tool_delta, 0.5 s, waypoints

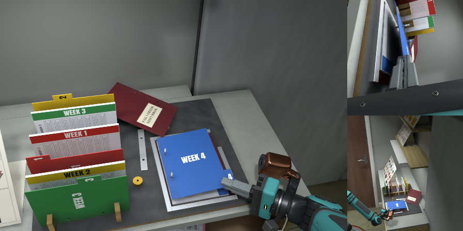R 164 717 479, -88 12 46, -12 -99 3, 1. Base. Camera 1572, 3 71 70, 100 -5 0

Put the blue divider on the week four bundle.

R500498500503500503537 B500500500
